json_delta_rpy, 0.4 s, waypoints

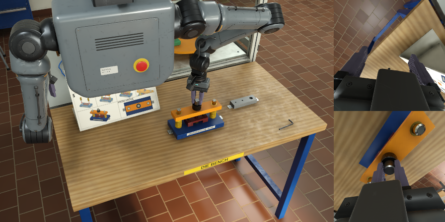R 220 -375 157, 0 0 -100, -58 -81 1, 24. L 380 300 195, 0 0 -100, 63 -77 0, 94. Base. Camera -938 119 1144, 73 -22 -64, -29 -96 0

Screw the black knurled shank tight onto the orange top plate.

{"right": {"position": {"x": 0.2, "y": 0.2, "z": 0.0}, "rotation": {"roll": 0.0, "pitch": 0.0, "yaw": -0.2}, "grip": 0.42}, "left": {"position": {"x": 0.2, "y": 0.0, "z": 0.1}}}
